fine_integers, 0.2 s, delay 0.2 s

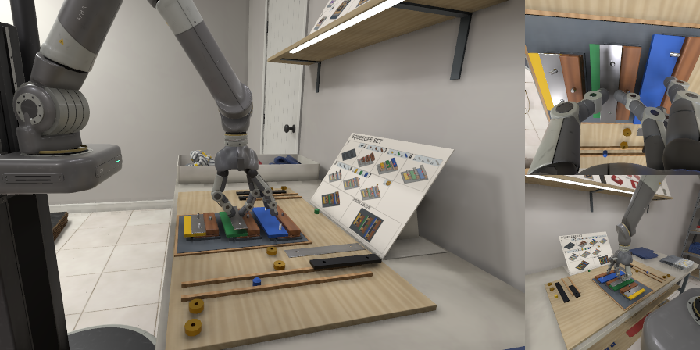R 507 -50 72, 4 1 -100, 99 11 4, 7, tips 0 -18 176, 30 95 177, 0 13 178, -30 94 176. Base. Camera 449 -776 341, 16 96 -23, 99 -16 4
50737,-4993,7195,20842,23177,475,709,0,-1779,17600,3034,9454,17668,0,1260,17841,-3034,9440,17583,0,0,0

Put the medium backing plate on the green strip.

50743,-4991,7185,20814,23179,498,1545,0,-2151,17571,3034,12037,16050,0,1907,17809,-3034,11915,16135,0,0,3
